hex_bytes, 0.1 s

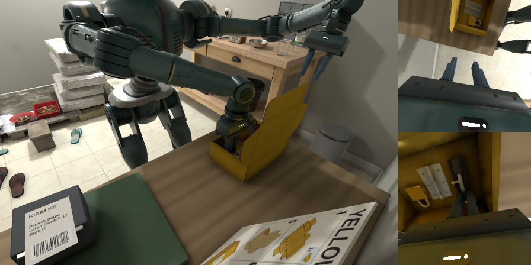R 115 435 512, 0 100 0, -76 0 -65, 12. L 365 232 659, -26 95 -17, -65 -4 76, 36. Base. Camera 1286, 2 59 81, 100 -3 0

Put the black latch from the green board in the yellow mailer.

8027FF831800800800C0D800800800800800800ACC800800800
